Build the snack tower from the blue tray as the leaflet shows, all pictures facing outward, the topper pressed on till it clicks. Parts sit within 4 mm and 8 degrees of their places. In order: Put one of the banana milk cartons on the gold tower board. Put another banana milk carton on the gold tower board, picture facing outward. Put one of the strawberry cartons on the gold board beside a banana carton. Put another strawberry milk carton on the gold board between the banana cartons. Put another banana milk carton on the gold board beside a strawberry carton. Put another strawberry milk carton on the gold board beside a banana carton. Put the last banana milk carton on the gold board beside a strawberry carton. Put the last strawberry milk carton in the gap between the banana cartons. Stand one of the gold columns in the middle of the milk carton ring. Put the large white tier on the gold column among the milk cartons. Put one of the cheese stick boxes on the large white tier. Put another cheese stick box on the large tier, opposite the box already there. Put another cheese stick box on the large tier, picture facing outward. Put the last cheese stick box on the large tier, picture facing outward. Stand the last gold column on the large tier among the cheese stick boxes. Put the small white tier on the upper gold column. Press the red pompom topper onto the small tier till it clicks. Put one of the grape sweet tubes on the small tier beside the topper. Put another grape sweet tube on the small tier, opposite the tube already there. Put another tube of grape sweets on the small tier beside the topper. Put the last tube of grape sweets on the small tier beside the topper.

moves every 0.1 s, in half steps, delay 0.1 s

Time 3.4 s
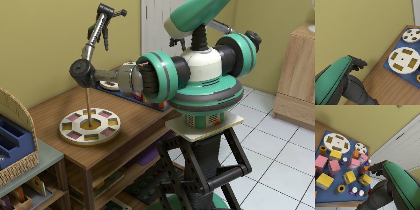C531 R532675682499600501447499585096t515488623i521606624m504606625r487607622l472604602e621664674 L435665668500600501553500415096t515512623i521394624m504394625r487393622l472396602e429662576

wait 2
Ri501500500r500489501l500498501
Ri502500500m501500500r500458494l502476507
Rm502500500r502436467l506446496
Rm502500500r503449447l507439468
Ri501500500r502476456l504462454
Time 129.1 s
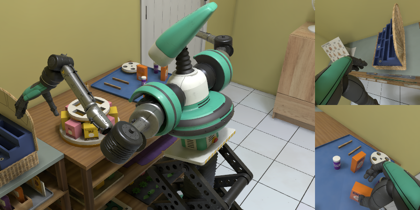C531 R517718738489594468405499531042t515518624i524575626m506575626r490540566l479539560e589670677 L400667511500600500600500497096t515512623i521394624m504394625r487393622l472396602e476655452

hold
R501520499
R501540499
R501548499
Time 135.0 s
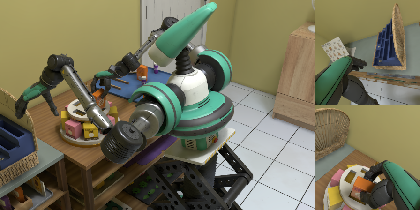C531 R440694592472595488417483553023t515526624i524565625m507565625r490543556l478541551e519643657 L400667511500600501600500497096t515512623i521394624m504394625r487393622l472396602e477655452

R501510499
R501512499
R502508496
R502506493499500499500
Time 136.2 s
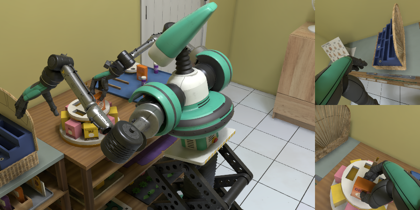C531 R438700595481594471416500554023t514527624i524565626m506565626r490543556l478541551e522651663 L400667511500600501600500497096t515512623i521394624m504394625r487393622l472396602e477655452

hold
hold
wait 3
R503498500
hold
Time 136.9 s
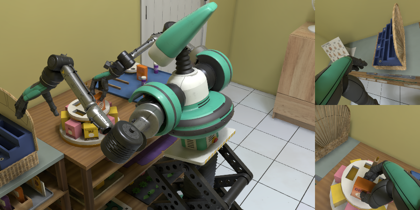C531 R438700595481594471416500554023t514527624i524565626m506565626r490543556l478541551e522650662 L400667511500600500600500497096t515512623i521394624m504394625r487393622l472396602e477655452

hold
Rt502512497i499493498m500493498
hold
Rt501506499i500497499m500497499
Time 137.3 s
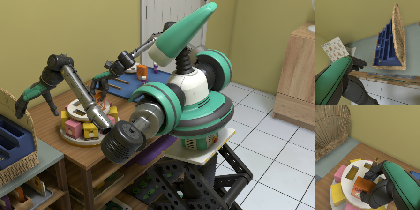C531 R438700595481594471416499554023t515527624i524565626m506565626r490543556l478541551e522650663 L400667511500600500600500497096t515512623i521394624m504394625r487393622l472396602e477655452

Rt499500500i500501500m500501500
Rt499499500
Rt500499500i500502500m500502500
R500500500t500498500i500502500m500502500
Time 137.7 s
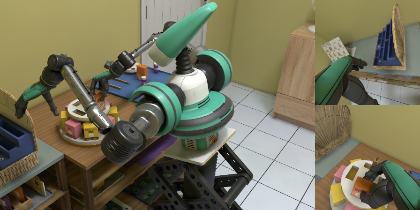C531 R438700595481594471416499554026t514525624i524566626m506567626r490543556l478541551e522650663 L400667511500600500600500497096t515512623i521394624m504394625r487393622l472396602e477655452

Rt500498500i500503500m500503500
Rt500496500i500505500m500505500r500499504l500500502
Rt501497500m500504499l500499503
Rt501499500r500498507l501498506
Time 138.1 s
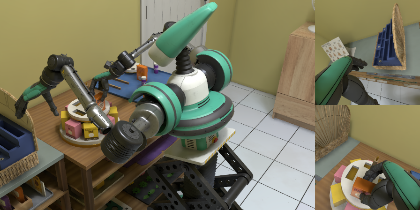C531 R438700595481594471416499554033t514522624i524571626m506571626r490542558l478541552e522650663 L400667511500600500600500497096t515512623i521394624m504394625r487393622l472396602e477655452

Rr500500504l500499503
R501486501t500497500i500503500m500503500r500501503
R504460504501500499500m500503500r500500502l500500502
R514444520503500497500
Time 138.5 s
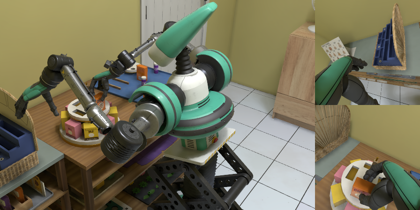C531 R438698595481594471416500554038t515520624i524573626m506574625r490542563l478540556e522650663 L400667511500600500600500497096t515512623i521394624m504394625r487393622l472396602e477655452

R530446543506500494500
R544466563509500495500t500495500i500505499m500504500r500499501l500500502e554486528
R550494579510500493500t500490500i500510499m500510500r500499501e567494536
R551516589512502492500t500485500i500515500m500515500r500499501
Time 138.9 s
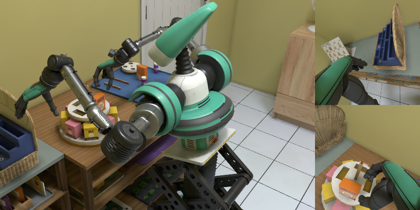C531 R444689605483596476416499554046t515516624i524577625m507577625r490541565l478540558e530646666 L400667511500600501600500497096t515512623i521394624m504394625r487393622l472396602e477655452

R548522595513502490500t500487500i500513500m500513500r500500501l501500501
R546522595513502490500r500500501
R543520597513500490500e569518526
R540518597513500490500e569512520
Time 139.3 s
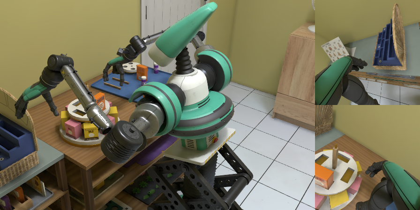C531 R454694625489598484417500556074t514502624i524592625m507592625r490540566l479540560e544649674 L400667511500600501600500497096t515512623i521394624m504394625r487393622l472396602e477655452

R537518600513502490500
R534518600513502490500
R531518600513502490500
R530518601513502490500
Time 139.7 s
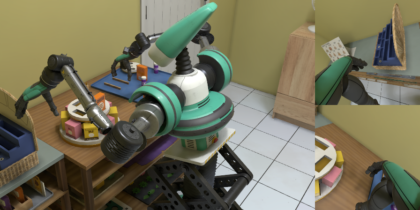C531 R462698646495600493417500556075t514502624i524592625m507592625r490540566l479540560e558653678 L400667511500600501600500497096t515512623i521394624m504394625r487393622l472396602e477655452

R528516603514502492500e544514503
R526516603514500492500e542510501
R526516603514500492500e537510501
R524518604513502490500
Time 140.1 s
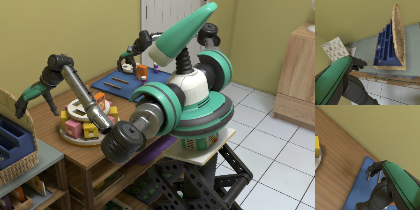C531 R467701668501600502418499557075t514502624i524592625m507592625r490540566l479540560e568656679 L400667511500600501600500497096t515512623i521394624m504394625r487393622l472396602e477655452

R524516604513502490500
R523518602513502490500
R523520602514502492500
R524520604514502492500
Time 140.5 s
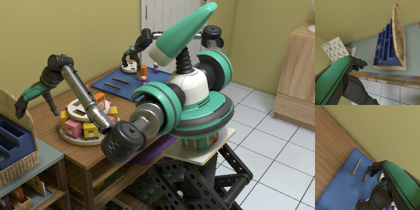C531 R472705690508599511418500558075t514502624i524592625m507592625r490540566l479540560e573659680 L400667511500600501600500497096t515512623i521394624m504394625r487393622l472396602e477655452

R526520603514502492500e508506500
R527520601512502492500e510504499
R527522601513500493500e506506500
R526524597514500492500
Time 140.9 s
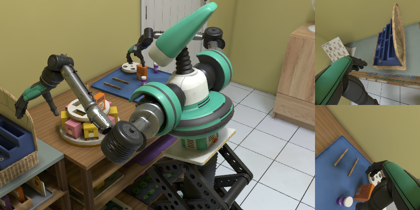C531 R477709711514597519419500559075t514502624i524592625m507592625r490540566l479540560e576661680 L400667511500600501600500497096t515512623i521394624m504394625r487393622l472396602e477655452

R526528591512502492500
R521528574510502493500
R517534553507500496500
R511528529506500497500
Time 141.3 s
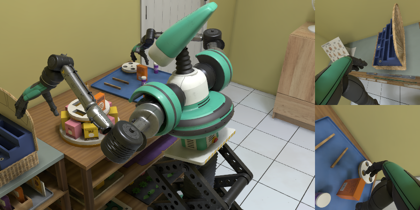C531 R482714728519595526420500559075t514502624i524592625m507592625r490540566l479540560e575663680 L400667511500600500600500497096t515512623i521394624m504394625r487393622l472396602e477655452

R505514511
hold
hold
hold
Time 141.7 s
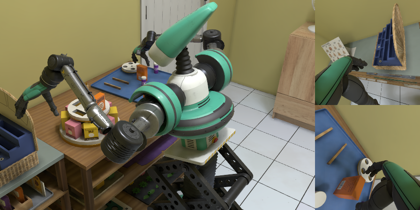C531 R483718732520594528419499559075t514502624i524592625m507592625r490540566l479540560e575665680 L400667511500600501600500497096t515512623i521394624m504394625r487393622l472396602e477655452

R500500500
hold
R500502500
R497500500
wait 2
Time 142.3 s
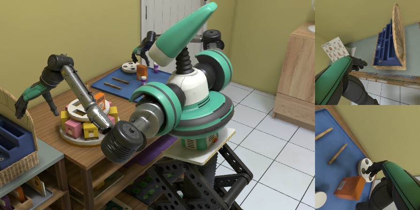C531 R483718732520594528420499559075t514502624i524592625m507592625r490540566l479540560e575665680 L400667511500600500600500497096t515512623i521394624m504394625r487393622l472396602e477655452

hold
R503520500
R503540500
R503548500
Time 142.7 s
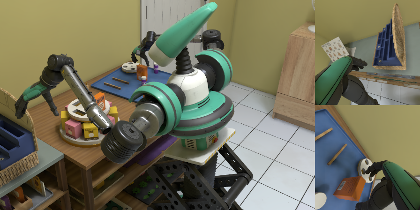C531 R483719732520594528420499559075t514502624i524592625m507592625r490540566l479540560e574665680 L400667511500600501600500497096t515512623i521394624m504394625r487393622l472396602e477655452

R500538500
R501522499
hold
R500500500
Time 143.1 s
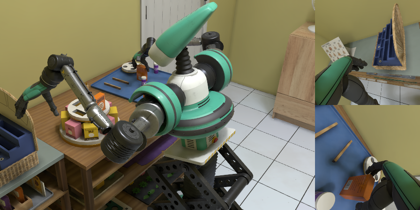C531 R483727732520594528420499559075t514502624i524592625m507592625r490540566l479540560e574667680 L400667511500600500600500497096t515512623i521394624m504394625r487393622l472396602e477655452

Rt501504500i500496500m500497500
R500500500t501510500i500490500m500492500
Rt500513500i500487500m500488500
Rt500502500i500498500m500499500
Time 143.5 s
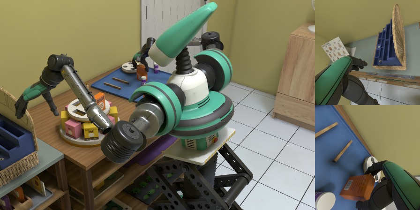C531 R483727732520594528419499559063t515508624i524585625m507587625r490540566l479540560e574667680 L400667511500600500600500497096t515512623i521394624m504394625r487393622l472396602e477655452

Rt500506500i499498500m500499500r500500499l500500499
Rt501511499i499496500m500498499r500500497l500500497
R500496500t501513499i499494500m500494499
R500480500i499493500r500500497e501488499
R497460497500498500500t500512499i499490499m500492499r500500497l501501498e501482499
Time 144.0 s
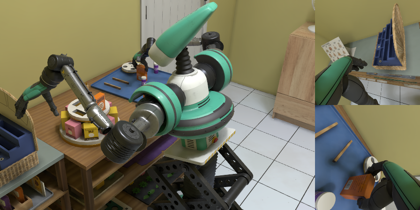C531 R483727732520594528419499559058t515512624i524584625m507585625r490540564l479540557e574667680 L400667511500600500600500497096t515512623i521394624m504394625r487393622l472396602e477655452

R483444485500492500500l501501498
R467444468499486501500t500513499r500500497l501501498
R448450451498478504500i500492500m499494499r500500497l500500498
R438462438498470504500
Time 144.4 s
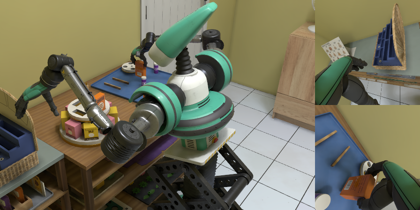C531 R480717729518594529417499555057t515511624i523583625m507583625r490540561l479541555e574664680 L400667511500600500600500497096t515512623i521394624m504394625r487393622l472396602e477655452

R434468428497466503500r500501497l500500498
R435472426497466503500e475482499
R438474423497466503500
R443474422497468503500r499501499l500501498
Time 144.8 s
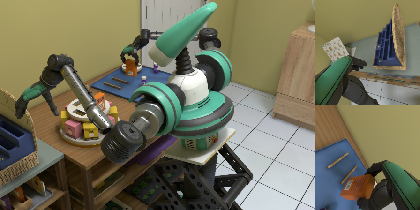C531 R466711715509595531406498535057t515511624i524583625m506583625r490541557l479541553e569662680 L400667511500600500600500497096t515512623i521394624m504394625r487393622l472396602e477655452

R446478419497468503500
R447478418497466503500
R447478418496466504500r500502499
R448478417494466503500e466488496
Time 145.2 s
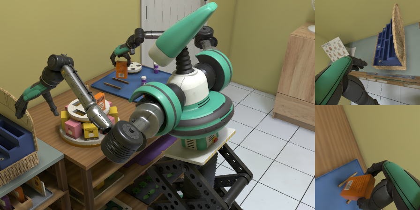C531 R455706698501595531401497512057t515511624i524583625m506583625r490542556l478542551e563660680 L400667511500600500600500497096t515512623i521394624m504394625r487393622l472396602e477655452

R453480415496466501500e465486495
R454478414497466503500e465490495
R454478414494466503500e463492493
R457480414494466503500
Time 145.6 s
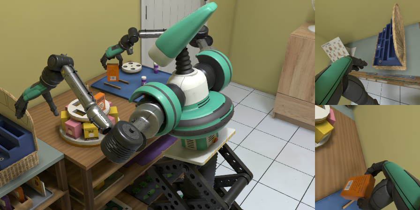C531 R444702680492596527401495488057t515511624i524583625m506583625r490543556l478542551e556658679 L400667511500600500600500497096t515512623i521394624m504394625r487393622l472396602e476655452

R457478414496466501500
R457480411496466501500
R457478411496468501500
R458480413494468500500
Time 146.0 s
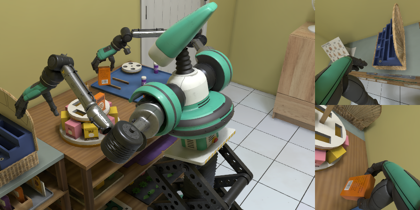C531 R435698662486597522407494464057t515511624i524583625m506583625r490543556l478542551e547657677 L400667511500600500600500497096t515512623i521394624m504394625r487393622l472396602e477655452

R457478414494466500500e440496477
R456478413496466501500
R456478413496466501500
R456484413496466498500
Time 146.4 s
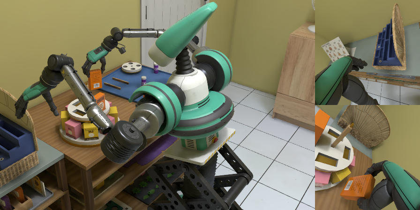C531 R426693644481597515418493444057t515511624i524583625m506583625r490543556l478542551e535657672 L400667511500600500600500497096t515512623i521394624m504394625r487393622l472396602e477655452

R454486414496466498500
R453490415496468501500e431506453
R455494424496470501500e436506450
R462500434497474500500
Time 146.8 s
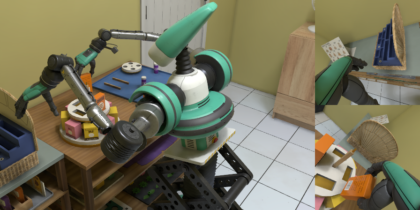C531 R417691625480598507433492426057t515511624i524583625m506583625r490543556l478542551e520659664 L400667511500600500600500497096t515512623i521394624m504394625r487393622l472396602e477655452

R474512455497482500500
R484522474499490501500
R493518490500496500500
R500506497500498500500
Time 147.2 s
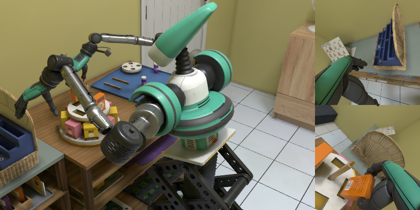C531 R411693615479598503444491417057t515511624i524583625m506583625r490543556l478542551e511662656 L400667511500600500600500497096t515512623i521394624m504394625r487393622l472396602e476655452

hold
hold
R500500500
hold
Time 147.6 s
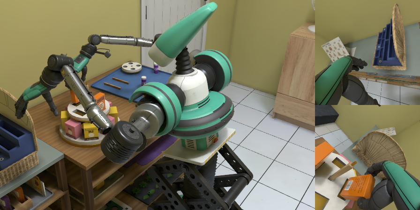C531 R411694614479598503445491417057t515511624i524583625m506583625r490543556l478542551e511662656 L400667511500600501600500497096t515512623i521394624m504394625r487393622l472396602e477655452

R500502500
R500504500497500497500
R499508501
R499510501
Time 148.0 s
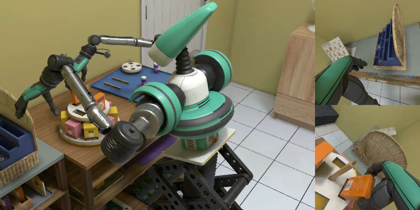C531 R411695615481598502445491417057t515511624i524583625m506583625r490543556l478542551e511663656 L400667511500600500600500497096t515512623i521394624m504394625r487393622l472396602e477655452

R500510503
R498506507
R501504501508500503500
R509506486520500509500t500514499m501495500
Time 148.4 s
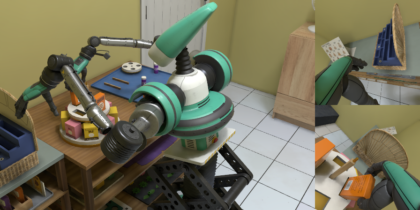C531 R410697616481598502445491417057t515511624i524583625m506583625r490543556l478542551e510664656 L400667511500600500600500497096t515512623i521394624m504394625r487393622l472396602e476655452

R513508476527500513500
R512510478522500512500e513474507
R509510486513500507500
R504510493506500503500
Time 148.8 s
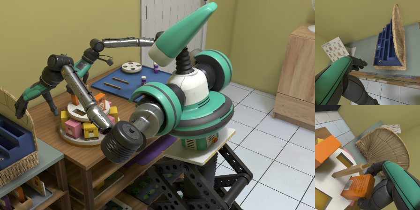C531 R412699612473595517445500416057t514511624i524583625m507584626r490543556l478542551e513660657 L400667511500600501600500497096t515512623i521394624m504394625r487393622l472396602e477655452

R501508499501502501500
hold
hold
hold
hold
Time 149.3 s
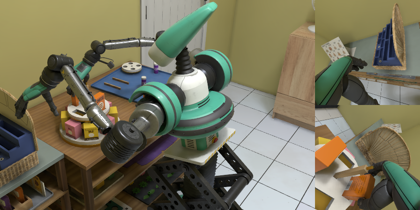C531 R412700612472594519445500417057t514511624i524583625m507584626r490543556l478542551e513659658 L400667511500600500600500497096t515512623i521394624m504394625r487393622l472396602e477655452

R500500500t501510499i499494499m499495499
Rt500503500i500498500m500498500
Rt500499500i500501500m500501500
Rt500499500i500502500m500502500
Rt500499500i500502500m500502500
